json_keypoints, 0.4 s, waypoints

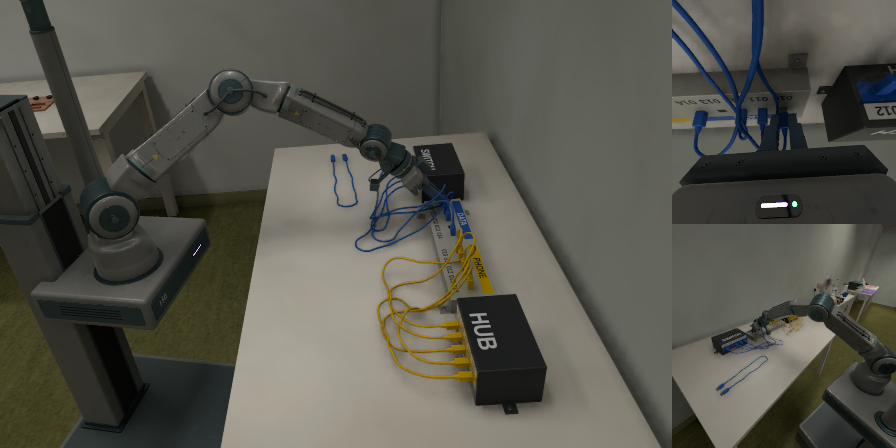R 784 287 67, 67 15 -73, -25 97 -2, 13. Base. Camera 848 -990 816, -22 81 -54, 98 20 -8
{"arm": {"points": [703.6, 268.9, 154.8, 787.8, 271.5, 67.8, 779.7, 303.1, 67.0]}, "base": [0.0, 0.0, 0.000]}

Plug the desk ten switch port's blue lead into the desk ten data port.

{"arm": {"points": [696.2, 265.5, 124.9, 787.0, 276.6, 46.6, 782.1, 296.0, 46.2]}}
